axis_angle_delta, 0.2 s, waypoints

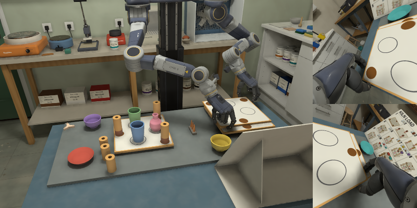R 569 79 54, 2 -1 -100, 75 66 1, 51, tips 14 15 124, 22 82 125, 6 78 125, -10 40 66, -21 40 59. L 375 295 53, -1 1 -100, -74 -67 1, 53, tips 9 -11 124, 23 -79 125, 6 -79 125, -10 -40 66, -21 -39 60. Base. Camera 1397 -339 649, -87 14 -48, 17 98 -3

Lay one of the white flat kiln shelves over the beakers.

right position: -2.2 -0.5 -0.1; rotation: 0.03 0.13 -0.99 6.2; gripper: 4.7; thumb: 0.1 0.3 0.0; index: 0.2 -0.3 0.0; middle: 0.0 0.0 0.0; ring: 0.0 0.1 0.0; little: 0.0 0.0 -0.1
left position: 1.5 0.6 0.1; rotation: -0.04 -0.09 -0.99 7.2; gripper: 4.1; thumb: 0.7 -0.6 0.1; index: 0.1 0.3 0.0; middle: 0.0 0.0 0.0; ring: 0.0 0.0 0.0; little: 0.1 0.0 -0.1
base: 0.0 0.0 0.0
